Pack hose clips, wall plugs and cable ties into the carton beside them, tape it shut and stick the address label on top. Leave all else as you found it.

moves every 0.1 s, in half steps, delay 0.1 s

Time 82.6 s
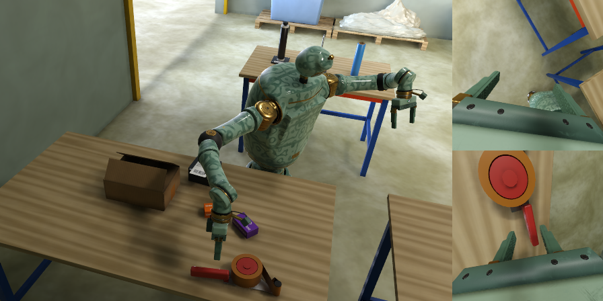C534 R507759477497595469492469405050e496704564 L716725644514595473413499451110e712706723

hold
R507508496
R520526486
R527540478500502500500
R525548477
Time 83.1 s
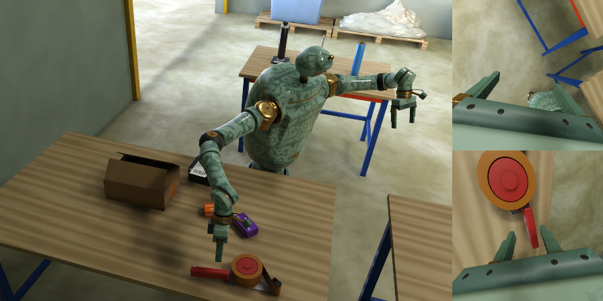C534 R508761475497595469492469405050e497706563 L716725645514595473413499451110e712706723

R518548478
R508548483
R503544489500502500492
R500536494501504499500
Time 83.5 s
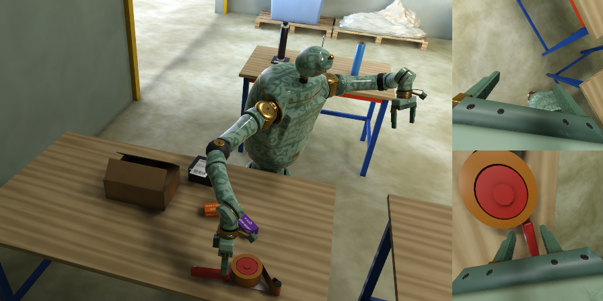C534 R512772470497595470491470405050e504711558 L716725644514595473413499451110e712706723

R501526504506508500500
R503512520511514500500
R506502531514518497500
R508500532515518496500
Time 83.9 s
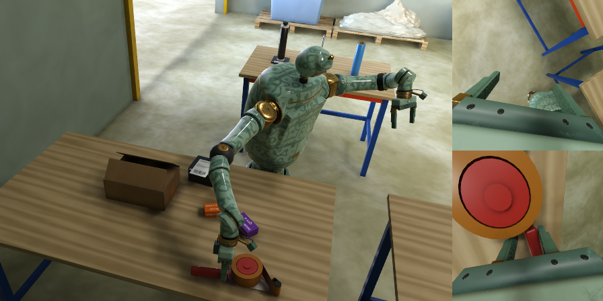C534 R513778471496597475485474405043e507713556 L716725644514595473413499451110e712706723

R508502530517518497494
R508502527518518495500
R508504527517518494500
R507504524515518496500
